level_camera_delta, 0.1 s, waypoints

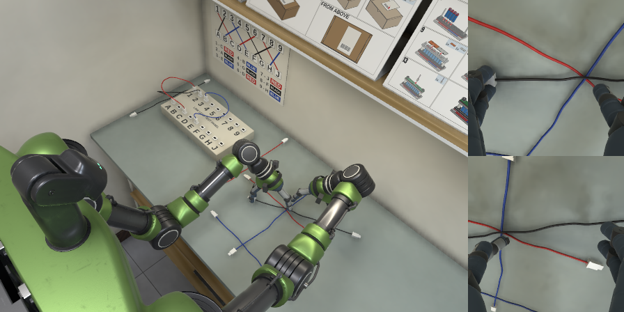R 257 1156 766, -12 99 7, 87 13 -47, 124, tips 0 -73 145, 12 69 146, -12 68 146. L 125 1191 818, 12 99 -5, 90 -13 -42, 116, tips 0 65 147, 12 -68 148, -12 -67 148. Base. Camera 1218, 0 76 65, 100 0 0

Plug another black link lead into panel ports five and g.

R489505498500494500501t500477487i500500500m500500500 L507492504498496499509t500517493i500499499m500497499 B500500500
